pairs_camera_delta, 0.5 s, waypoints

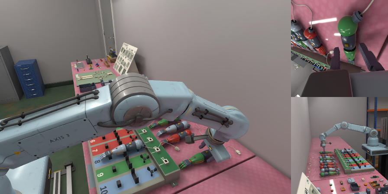R 223 197 655, -17 63 76, 37 76 -54, 45. Base. Camera 492, -3 -90 -44

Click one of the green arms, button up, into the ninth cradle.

position x=-1 y=-11 z=+8 rotation rx=-23.4 ry=+5.1 rz=-10.7 grip=+4
